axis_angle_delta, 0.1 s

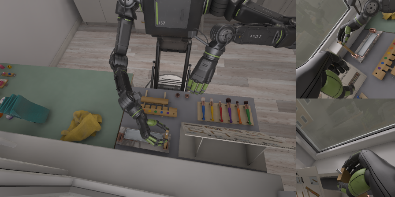R 630 52 216, 2 92 -38, 100 -1 4, 30, tips 16 24 124, 21 69 125, 4 70 125, -12 66 122, -27 67 109. L 411 145 291, 0 0 -100, -92 39 0, 38, tips 15 -20 125, 21 -73 125, 4 -73 126, -12 -74 122, -27 -76 109. Base. Camera 819 71 871, -46 -17 -87, -20 98 -8

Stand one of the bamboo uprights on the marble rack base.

right position: 0.0 0.0 -0.1; rotation: 0.59 0.81 0.00 0.7; gripper: 1.5; thumb: 0.1 2.4 -0.8; index: 0.0 -1.4 -0.4; middle: 0.0 -0.8 -0.3; ring: 0.0 -0.2 0.0; little: 0.0 0.0 0.0
left gripper: 3.8; thumb: 0.0 0.0 0.0; index: 0.0 0.0 0.0; middle: 0.0 0.0 0.0; ring: 0.0 0.0 0.0; little: 0.0 0.0 0.0
base: 0.0 0.0 0.0
